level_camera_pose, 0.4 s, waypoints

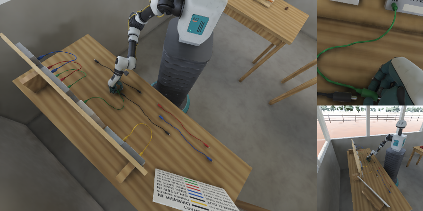R -191 1012 509, 23 90 -37, -84 -1 -55, 5, tips 18 30 106, 18 57 108, 6 43 74, -10 40 66, -21 40 59. Base. Camera 1009, 10 92 38, 99 -11 0
R452753377523590463416499445005t500500500i500500500m500500500r500500500l500500500 B500500500

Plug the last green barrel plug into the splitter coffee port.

R452754378523590463416500446000t501512496i502491495m500500495r500500495l500500497
